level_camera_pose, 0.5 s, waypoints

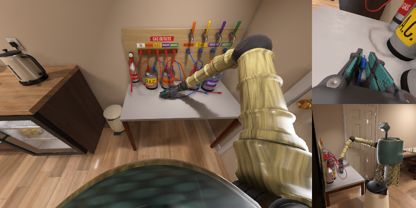R 61 656 748, -81 57 12, 15 0 99, 19. Base. Camera 687, 0 72 69, 100 0 0
R515664437419557512515500599019 B500500500

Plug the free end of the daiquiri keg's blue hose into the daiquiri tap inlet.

R518653432420558516517497598000
